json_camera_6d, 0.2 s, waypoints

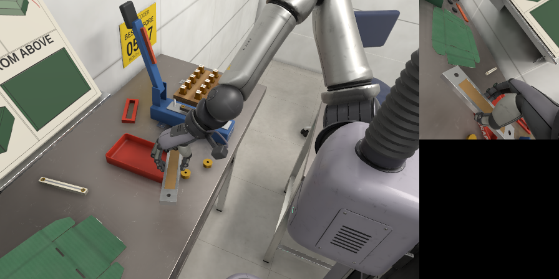R -84 59 704, -9 73 67, -100 -9 -3, 29, tips 12 17 105, 20 58 106, 5 58 105, -9 36 47. Base. Camera 645, 10 -72 -69
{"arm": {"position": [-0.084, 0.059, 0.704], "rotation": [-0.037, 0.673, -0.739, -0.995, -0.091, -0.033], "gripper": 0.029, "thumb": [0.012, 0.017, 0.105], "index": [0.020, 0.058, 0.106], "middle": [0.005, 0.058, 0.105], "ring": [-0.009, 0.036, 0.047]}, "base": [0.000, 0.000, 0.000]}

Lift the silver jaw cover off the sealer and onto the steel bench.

{"arm": {"position": [-0.091, 0.083, 0.686], "rotation": [-0.263, 0.624, -0.736, -0.960, -0.245, 0.135], "gripper": 0.014, "thumb": [0.014, 0.039, 0.099], "index": [0.019, 0.047, 0.102], "middle": [0.005, 0.049, 0.102], "ring": [-0.009, 0.036, 0.046]}, "base": [0.000, 0.000, 0.000]}
